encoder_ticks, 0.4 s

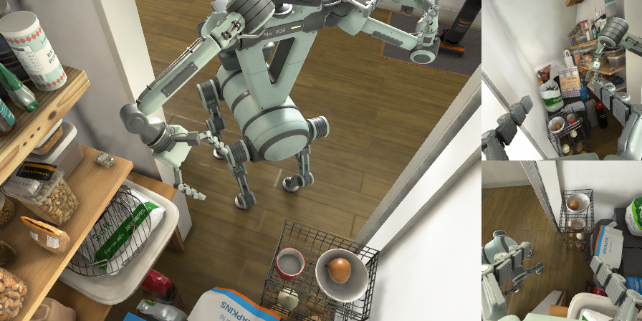R joints 134 -4 118 97 -108 -97 66, 515 -371 906, 29 56 -77, 66 -71 -27, 115. L joints 57 52 4 133 -80 68 10, 414 122 1153, 52 -85 -7, -85 -51 -11, 116. Torso joints 213. Camera 967 -486 1627, -53 22 -82, 37 93 1
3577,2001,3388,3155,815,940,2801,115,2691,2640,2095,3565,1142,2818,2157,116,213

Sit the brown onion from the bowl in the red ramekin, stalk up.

3452,1940,3425,2986,828,956,3117,91,2690,2640,2096,3565,1142,2818,2156,116,213
